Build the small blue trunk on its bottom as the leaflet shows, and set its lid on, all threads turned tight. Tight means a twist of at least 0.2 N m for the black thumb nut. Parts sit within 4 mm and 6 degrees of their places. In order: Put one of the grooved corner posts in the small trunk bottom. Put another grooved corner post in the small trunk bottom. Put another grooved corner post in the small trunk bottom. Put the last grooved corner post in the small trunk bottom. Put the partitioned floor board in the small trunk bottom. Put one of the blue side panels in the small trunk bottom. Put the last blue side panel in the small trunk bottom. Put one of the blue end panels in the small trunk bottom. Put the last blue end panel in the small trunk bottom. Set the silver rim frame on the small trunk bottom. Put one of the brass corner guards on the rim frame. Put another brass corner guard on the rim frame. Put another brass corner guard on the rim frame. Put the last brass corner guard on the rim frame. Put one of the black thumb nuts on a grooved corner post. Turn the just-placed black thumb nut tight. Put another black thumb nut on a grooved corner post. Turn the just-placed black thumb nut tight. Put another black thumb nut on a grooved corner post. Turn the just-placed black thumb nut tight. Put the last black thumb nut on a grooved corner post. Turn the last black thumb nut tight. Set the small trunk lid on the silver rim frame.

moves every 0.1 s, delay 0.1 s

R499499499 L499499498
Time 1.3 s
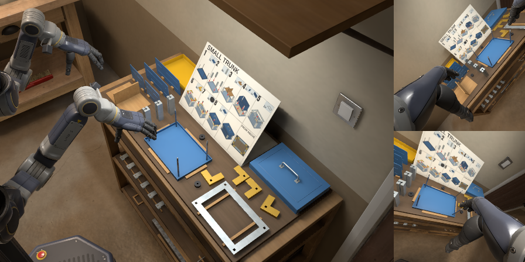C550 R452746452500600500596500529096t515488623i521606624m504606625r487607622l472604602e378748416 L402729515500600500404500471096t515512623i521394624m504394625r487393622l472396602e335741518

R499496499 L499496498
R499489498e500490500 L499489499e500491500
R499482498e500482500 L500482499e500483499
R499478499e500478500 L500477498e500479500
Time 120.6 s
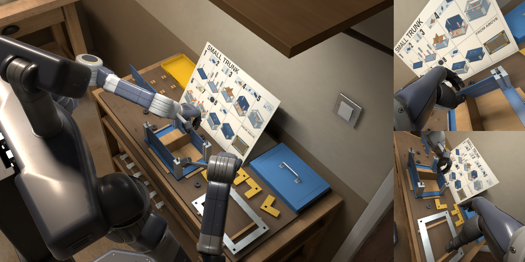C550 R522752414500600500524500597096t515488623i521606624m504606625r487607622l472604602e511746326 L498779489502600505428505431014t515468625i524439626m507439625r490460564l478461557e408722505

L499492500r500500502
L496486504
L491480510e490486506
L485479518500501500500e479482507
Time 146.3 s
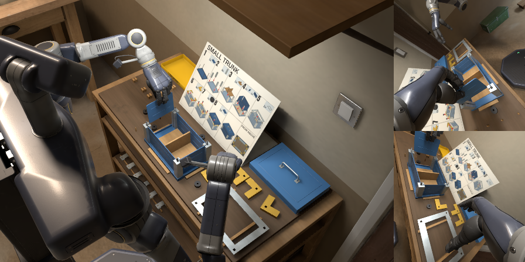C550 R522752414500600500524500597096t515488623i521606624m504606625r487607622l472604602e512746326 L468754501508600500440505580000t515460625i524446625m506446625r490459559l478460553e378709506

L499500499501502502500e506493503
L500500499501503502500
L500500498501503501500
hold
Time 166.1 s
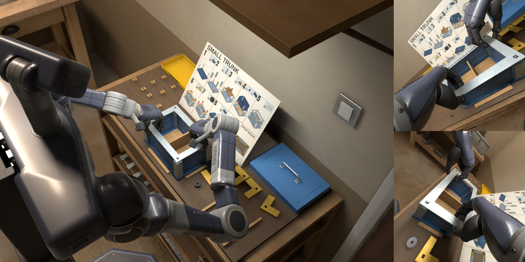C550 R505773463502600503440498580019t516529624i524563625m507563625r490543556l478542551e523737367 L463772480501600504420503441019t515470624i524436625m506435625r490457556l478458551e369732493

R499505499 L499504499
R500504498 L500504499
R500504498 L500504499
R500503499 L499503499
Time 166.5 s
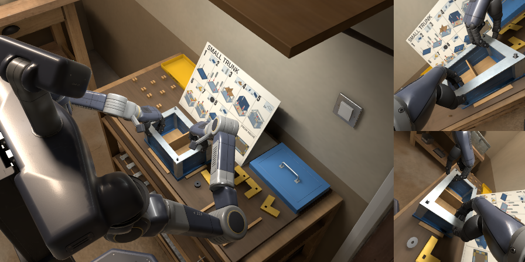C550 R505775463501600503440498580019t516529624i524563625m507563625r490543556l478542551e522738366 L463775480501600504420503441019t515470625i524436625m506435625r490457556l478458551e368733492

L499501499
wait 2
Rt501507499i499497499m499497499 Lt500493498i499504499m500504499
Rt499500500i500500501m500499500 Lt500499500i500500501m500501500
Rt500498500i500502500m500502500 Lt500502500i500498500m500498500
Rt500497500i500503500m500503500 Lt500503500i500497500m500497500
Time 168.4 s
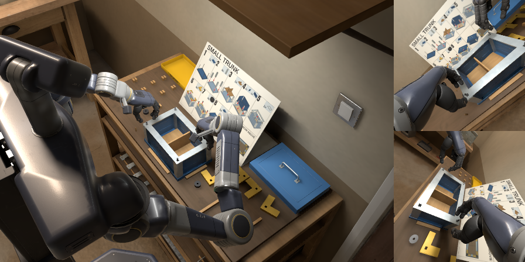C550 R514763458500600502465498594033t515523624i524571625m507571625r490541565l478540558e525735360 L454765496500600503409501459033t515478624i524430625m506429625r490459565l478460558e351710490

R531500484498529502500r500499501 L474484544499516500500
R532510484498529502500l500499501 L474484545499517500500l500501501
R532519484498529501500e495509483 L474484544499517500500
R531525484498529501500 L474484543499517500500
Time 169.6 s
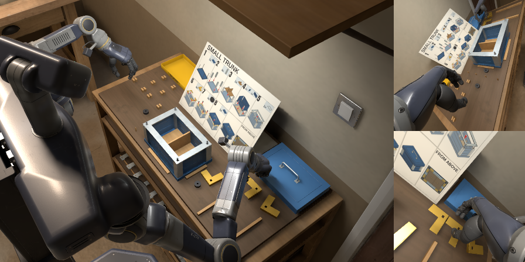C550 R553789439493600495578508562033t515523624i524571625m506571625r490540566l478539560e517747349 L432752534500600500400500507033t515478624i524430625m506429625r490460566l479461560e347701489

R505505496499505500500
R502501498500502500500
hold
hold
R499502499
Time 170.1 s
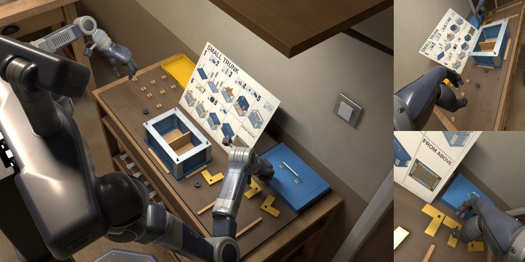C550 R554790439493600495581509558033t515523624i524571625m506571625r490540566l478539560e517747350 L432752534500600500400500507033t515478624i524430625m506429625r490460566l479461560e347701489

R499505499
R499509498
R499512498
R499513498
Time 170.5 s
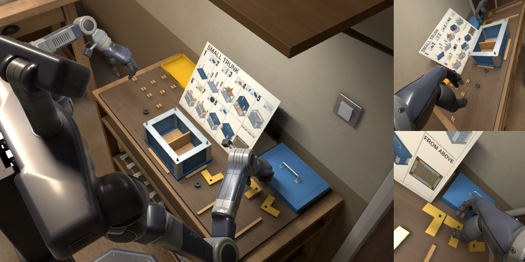C550 R554793439493600495581509559033t515523624i524571625m506571625r490540566l478539560e515748349 L432752534500600500400500507033t515478624i524430625m506429625r490460566l479461560e347701489

R499511498
R500508498
R501506499m500505501
R501505499t500503500i500496500m500503501
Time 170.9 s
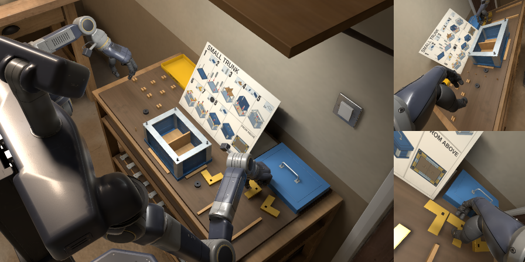C550 R553797438494600495581508559031t515523624i524571625m506567624r490540566l478539560e514750349 L431752534500600500400500507033t515478624i524430625m506429625r490460566l479461560e348701489

Ri500495500m500503501
Rt500504500i500495500
Rt499503500i500495500
Rt499503500i500495500m500504501
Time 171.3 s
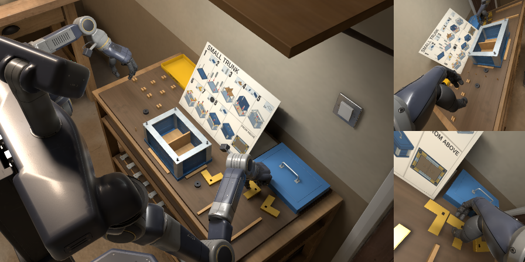C550 R554797438494600495581507559024t516526624i524566625m506565624r490540566l478539560e514750349 L432752534500600500400500507033t515478624i524430625m506429625r490460566l479461560e348702489

Rt500503500i500495500
R501503499t501500500i499499500m500502501
Rt501504499i499497499m500499500r500500499l501500499
Rt501509498i499496498m500498500r500500497l501500497
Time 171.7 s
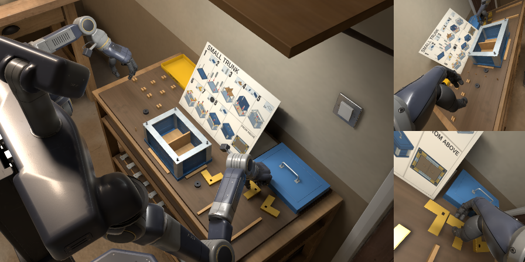C550 R554797438494600495581508559022t515527624i524564626m506564624r490540566l479539559e514750349 L432752534500600500400500507033t515478624i524430625m506429625r490460566l479461560e348701489

Rt501511497i499495498
Rt501512498i499494499m500498500r500500497l501500497
Ri499494499r500500497l501500497
R501501498t500506499i500496499m501500500
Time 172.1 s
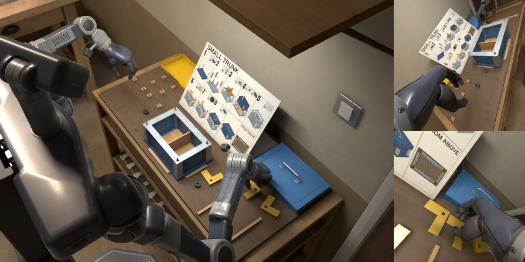C550 R554797439493600495581508559019t515529624i523563626m506563624r490540562l479539556e514750349 L432752534500600500400500507033t515478624i524430625m506429625r490460566l479461560e348701489

R501498498m500500499r500500497l500501498
R500493498
R500487499m499499500r500501499
R500484499t500504499i499497499m500498500r499502500l500501500
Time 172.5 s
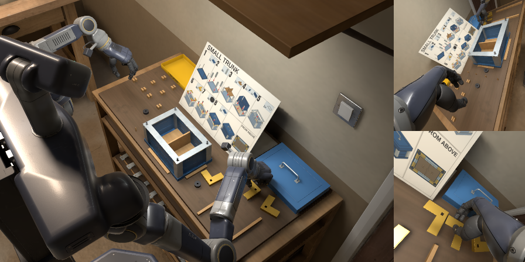C550 R554796438493600495581509559013t515533623i524560624m506563623r490540560l479540554e514749349 L432752534500600500400500507033t515478624i524430625m506429625r490460566l479461560e348701489

R499489499t500503499r499502499l500501499
Rt500500501i500499501m500498501r500500506l500499506
R500499499t500499502m500498502
Ri501499501m500498501r500499506
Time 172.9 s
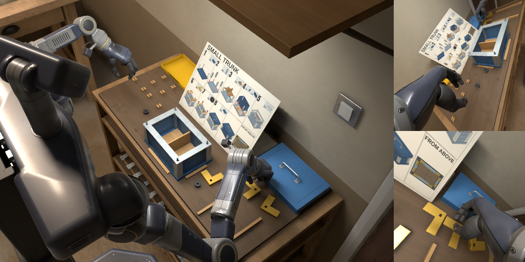C550 R554792438493600495581509559010t515535623i523558625m506561625r490540564l479539558e515748350 L432752534500600500400500507033t515478624i524430625m506429625r490460566l479461560e347701489

Rt500502501i501496500m500496500
Rt500504500i500496500m500495500
Rt500505500i500496500m500495500
Rt500505500i500495500m500495500
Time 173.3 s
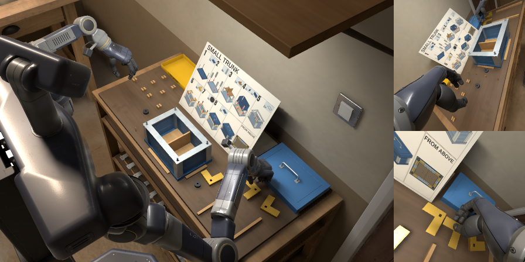C550 R554792438493600495581509559004t515537624i524555625m506557625r490540566l479539560e515748350 L432752534500600500400500507033t515478624i524430625m506429625r490460566l479461560e347701489

R500500498500499500500t500494500i500506500m500506500
R500500497500497500500t500485500i500517500m500516500
R501499496501493500500t500483500m500517500
R502499494502485500500i500513500
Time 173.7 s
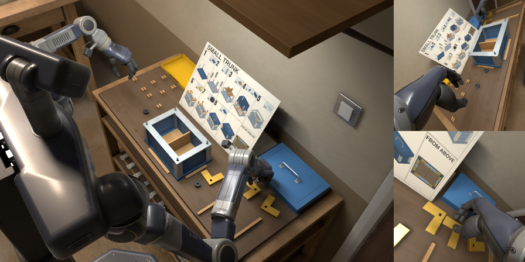C550 R554792438493600495577509563025t515527625i524566625m506567625r490540566l479539560e515748348 L432752534500600500400500507033t515478624i524430625m506429625r490460566l479461560e347701489

R504499491501478499500i500505500
R506498489501473499500
R506498489502470500500
R506499489502469500500
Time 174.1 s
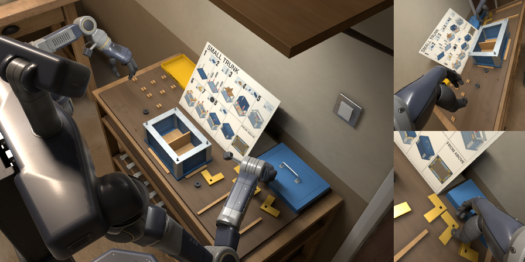C550 R556791434496600495547507588034t515522624i524571625m506572625r490540566l479539560e517746342 L432752534500600500400500507033t515478624i524430625m506429625r490460566l479461560e347701489

R506499488501469499500e510487494
R507498488501469499500e512486498
R506498488501468499500
R505499489500468499500
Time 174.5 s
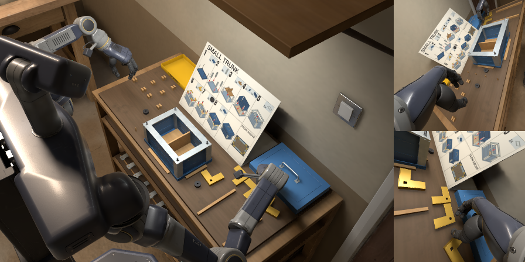C550 R560791429500600495501505600035t515522624i524571625m506572625r490540566l479539560e521741340 L432752534500600500400500507033t515478624i524430625m506429625r490460566l479461560e347702489

R505499489500469499500
R506498489500469499500
R506498489499468499500
R506499489498468499500
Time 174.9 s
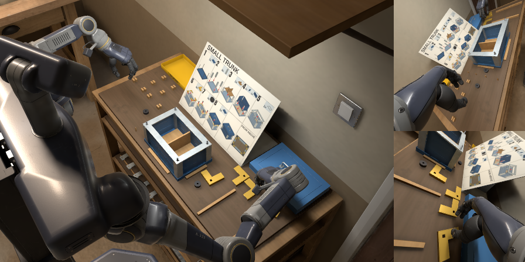C550 R563791425504600495454506589035t515522624i524571625m506572625r490540566l479539560e526735348 L432752534500600500400500507033t515478624i524430625m506429625r490460566l479461560e347702489

R505499489498470500500
R504498490499473500500
R504498492499478499500
R502499494499485499500
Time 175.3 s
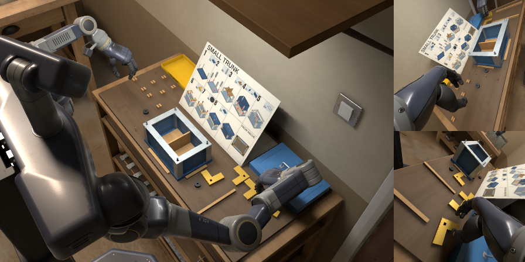C550 R565790421507600495423508563035t515522624i524571625m506572625r490540566l479539560e530728358 L432752534500600500400500507033t515478624i524430625m506429625r490460566l479461560e347702489

R501499496499492499500
R500500497499497500500
R500500498500499500500
hold
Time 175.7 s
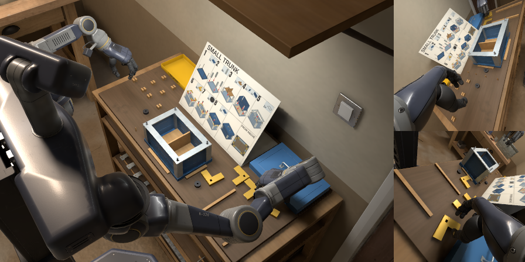C550 R565790420507600495418509557035t515522624i524571625m506572625r490540566l479539560e530726361 L432752534500600500400500507033t515478624i524430625m506429625r490460566l479461560e347702489

hold
R499502499
R499505499
R500509498
R500512498
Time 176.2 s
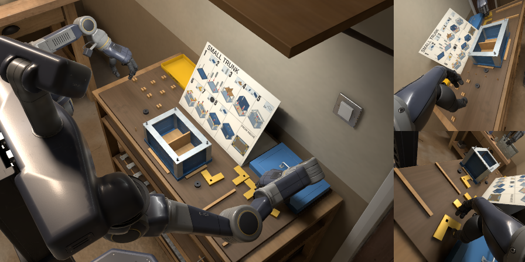C550 R565792420507600495418509557035t515522624i524571625m506572625r490540566l479539560e530727362 L432752534500600500400500507033t515478624i524430625m506429625r490460566l479461560e347702489

R500513498
R500511498
R500508499
R499504499
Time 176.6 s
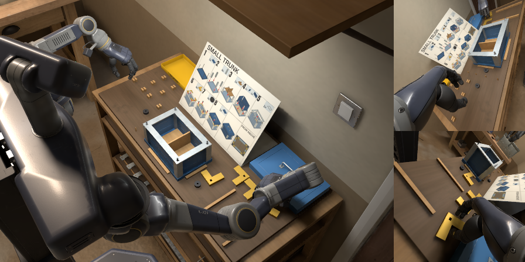C550 R566797420507600495418509557035t515522624i524571625m506572625r490540566l479539560e529728364 L432752534500600500400500507033t515478624i524430625m506429625r490460566l479461560e347702489

R499501499500500500500
hold
hold
Rt500505500i500496500m500496500
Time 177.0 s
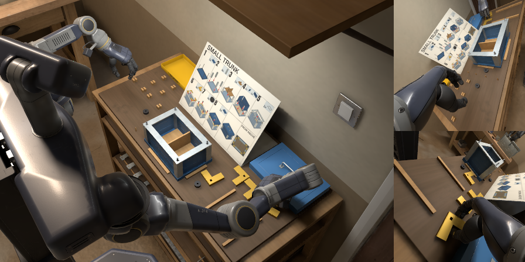C550 R566798420507600495418509557035t515522624i524571625m506572625r490540566l479539560e528728365 L432752534500600500400500507033t515478624i524430625m506429625r490460566l479461560e347702489

Rt500506500i500495500m500495500
Ri500495500m500495500
Rt500505500i500495500m500495500
Rt500504500i500495500m500495500
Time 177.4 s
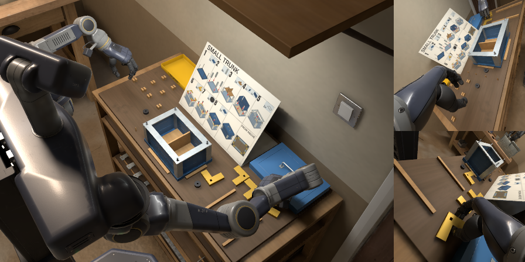C550 R566798420507600495418509557024t515527625i524566626m506566625r490540566l479539560e529728365 L432752534500600500400500507033t515478624i524430625m506429625r490460566l479461560e347702489

Rt499500500i500499500m500498500
Rt500505498i499498499m500499499
Rt501510497i499497498m500497498r500500497l500500498
Rt501513497i499495499m500495498l501500497
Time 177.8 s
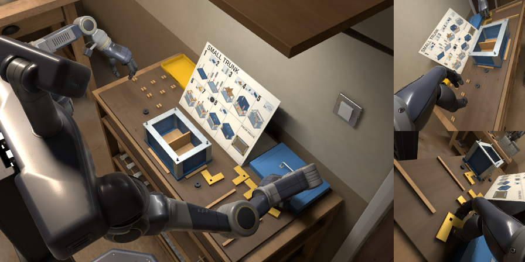C550 R566798420507600495418509557022t515528624i524565625m506565625r490540566l479539559e529728365 L432752534500600500400500507033t515478624i524430625m506429625r490460566l479461560e347702489

Ri499494499r500500497
R499498498r500500497l501501497
R499494498t501510497i499494498r500500497e503495499
R499490498l500500498
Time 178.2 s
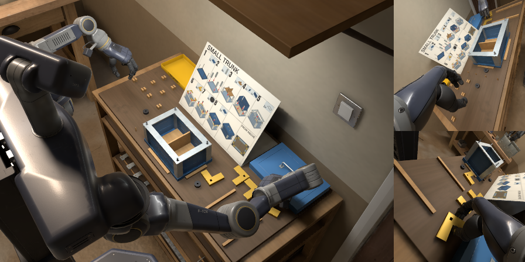C550 R566797420507600495418509557021t515529624i523565626m506565625r490540561l479540556e529727364 L432752534500600500400500507033t515478624i524430625m506429625r490460566l479461560e347701489

R500486499r500500497l500500498
R499485499
R499490498r500501497l500501498
R499496498
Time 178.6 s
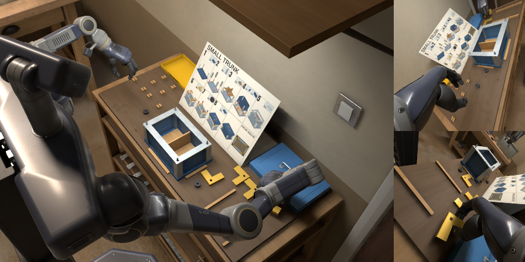C550 R566792420507600495418509557021t515529624i523565625m506565625r490540559l479540553e530726361 L432752534500600500400500507033t515478624i524430625m506429625r490460566l479461560e347701489

hold
Rr500501498l500501498
R499499500
R496497502
R490494505500501500500r499502499
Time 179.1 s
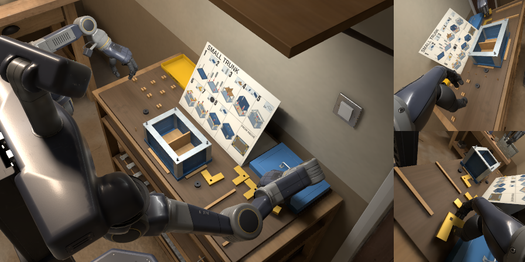C550 R565792421507600495418509557021t515529624i523565625m506565625r490542556l478541551e530726361 L432752534500600500400500507033t515478624i524430625m506429625r490460566l479461560e347701489

R481489511500502500500
R472485517501502500500
R465481522501503500500e499505491
R461478525500504501500
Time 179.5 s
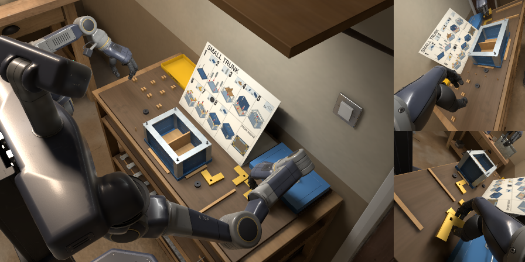C550 R554785428507600495420509560021t515529624i523565625m506565625r490543556l478542551e529729356 L432752534500600500400500507033t515478624i524430625m506429625r490460566l479461560e347701489

R460477527500504501500
R459477527501504501500
R459477527501503501500
R459477527501503500500e500497512
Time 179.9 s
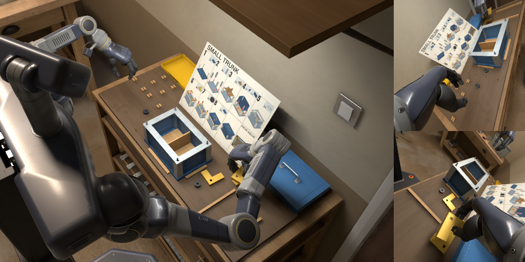C550 R536775441506600495424508564021t515529624i523565625m506565625r490543556l478542551e528730359 L432752534500600500400500507033t515478624i524430625m506429625r490460566l479461560e347701489

R460476526501504500500e501494514
R460476526501504501500e500494517
R460477526501504501500e499494521
R460478527501504501500e498493525
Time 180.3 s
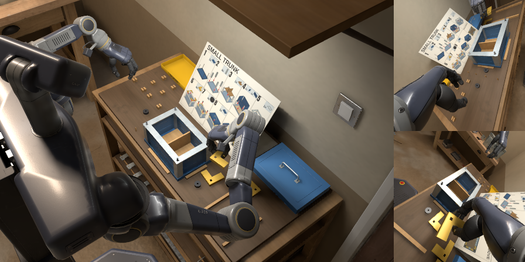C550 R518765454506600496428507569021t515529624i523565625m506565625r490543556l478542551e528727366 L432752534500600500400500507033t515478624i524430625m506429625r490460566l479461560e347701489

R459480527500504500500e497491526
R459483527501504500500e495491528
R458489527501503501500e492494529
R457495528501504501500e489496530
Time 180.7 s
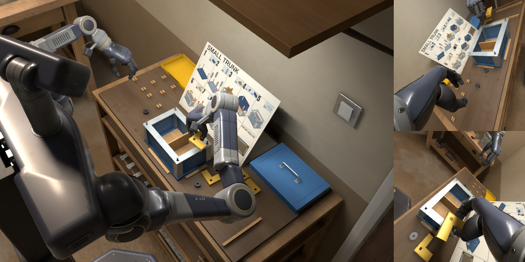C550 R499758467505600496431507572021t515529624i523565625m506565625r490543556l478542551e526724378 L432752534500600500400500507033t515478624i524430625m506429625r490460566l479461560e347701489

R457501528501504500500e487497530
R457505529501504500500e484497531
R456507529501504500500e481498531
R456508528501504500500e478498531
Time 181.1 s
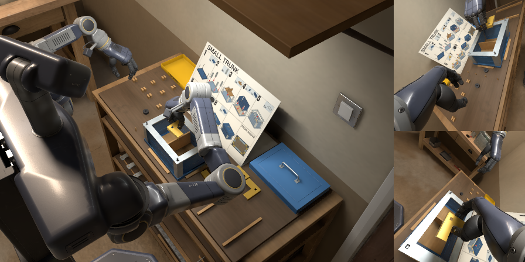C550 R480760480504600496436506577021t515529624i523565625m506565625r490543556l478542551e519722392 L432752534500600500400500507033t515478624i524430625m506429625r490460566l479461560e347701489

R458509527501504501500e476499530
R460510526501504501500e475499527
R468512521501503500500
R477513514501502500500t500510498i500495499m499494498
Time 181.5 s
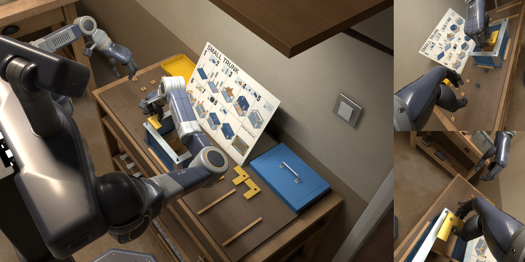C550 R463765492503600496440506580021t515529624i523565625m506565625r490543556l478542551e508722404 L432752534500600500400500507033t515478624i524430625m506429625r490460566l479461560e347701489

R488511507
R495508502
R499504499
hold
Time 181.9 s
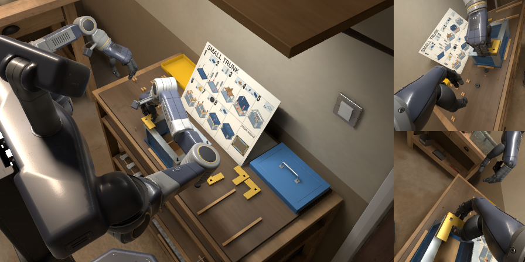C550 R459769495503600496441505581021t515529624i524565625m506565625r490543556l478542551e505723406 L432752534500600500400500507033t515478624i524430625m506429625r490460566l479461560e347701489

hold
R500500499
R500501499
R500503499499500500500
R500505499
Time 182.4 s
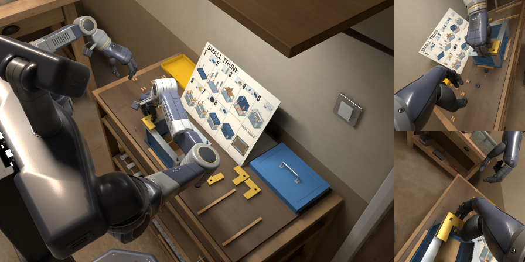C550 R459769495503600496441505581021t515529624i524565625m506565625r490543556l478542551e505723406 L432752534500600500400500507033t515478624i524430625m506429625r490460566l479461560e347701489

R499506498
R499507498
R500508498
R500508498
